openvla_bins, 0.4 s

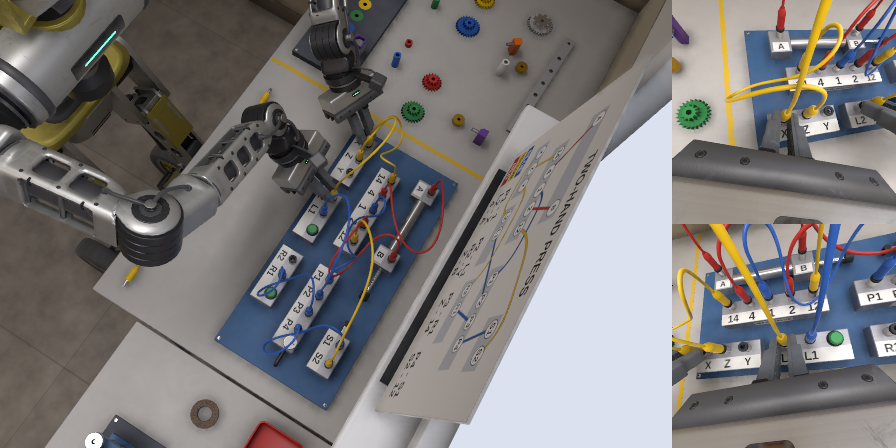R -12 -61 1181, 52 53 68, -44 84 -32, 11. L 60 -172 1225, 34 73 60, -78 58 -26, 11. Base. Camera 1163, 8 -32 -94

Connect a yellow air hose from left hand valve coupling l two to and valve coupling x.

128 127 127 128 128 128 59 128 128 128 127 128 128 59 128 128 128
